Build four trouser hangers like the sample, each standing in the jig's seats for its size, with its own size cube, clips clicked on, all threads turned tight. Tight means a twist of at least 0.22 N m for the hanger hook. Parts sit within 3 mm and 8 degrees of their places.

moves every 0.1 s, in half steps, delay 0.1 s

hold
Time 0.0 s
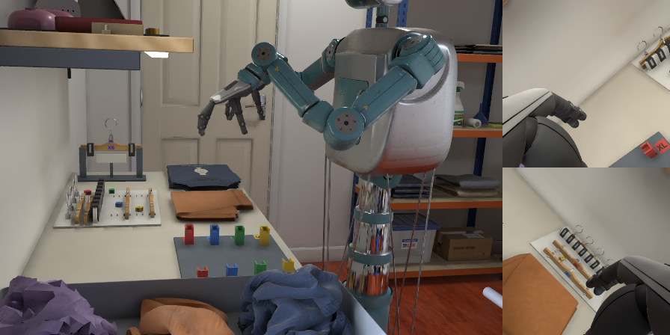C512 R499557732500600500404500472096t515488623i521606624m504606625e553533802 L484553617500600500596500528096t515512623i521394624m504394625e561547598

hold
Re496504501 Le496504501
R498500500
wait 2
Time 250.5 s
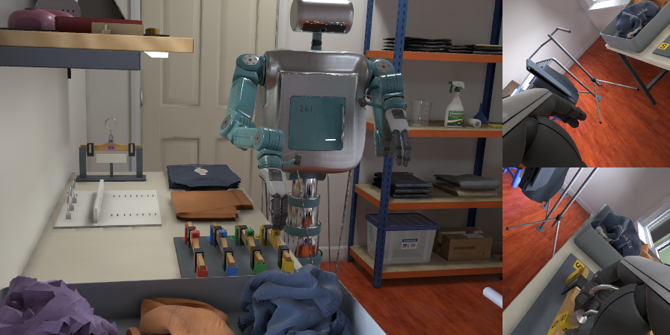C512 R521608591497600500514500401029t515525624i524569626m506569625e492561683 L604570633500600500487500599096t515512623i521394624m504394625e619571706

R500436500t500502500i500497499m501498500
R500406500t500505499i499496499
R494394503t500502500i500498500e482466482
R470402506500502500500m500499500
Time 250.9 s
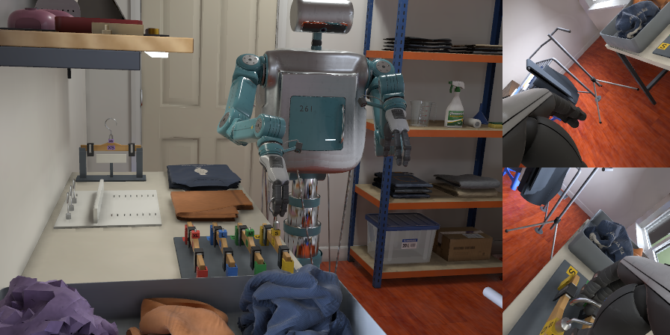C512 R522596592497600500514500401026t515526624i524567625m507568625e491559681 L604570633500600500487500599096t515512623i521394624m504394625e619571706

R445426511500506500500
R422462518502518500500
R412488521500530500500
R400508525500532500500
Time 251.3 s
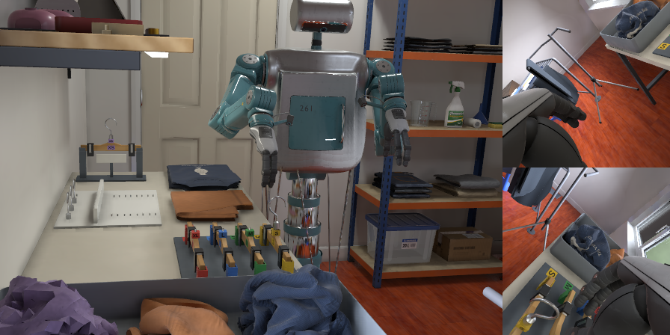C512 R511580594497600500508500400025t515527624i524567626m507567625e483555681 L604570633500600500487500599096t515512623i521394624m504394625e619571706

R393514528500528500500
R389516530500526500500
R389516534500526500500
R390516536500526500500
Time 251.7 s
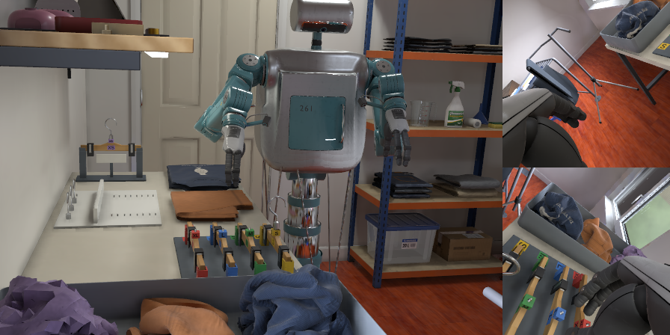C512 R490582600498600500486500401025t515527624i524567626m507567625e471559688 L604570633500600500487500599096t515512623i521394624m504394625e619571706

R392516538500524500500
R392514540500522500500
R392514542500522500500
R393514546502522500500
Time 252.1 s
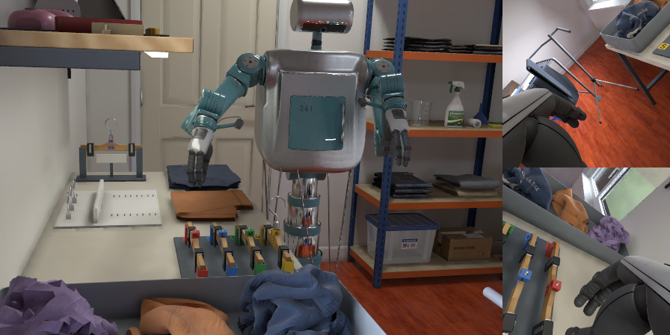C512 R467586608498600500469499405025t515527624i524567626m507567625e459562698 L604570633500600500487500599096t515512623i521394624m504394625e619571706

R395512548502522500500
R398512551500522500500e448492555
R400512553500520500500
R400512557500520500500
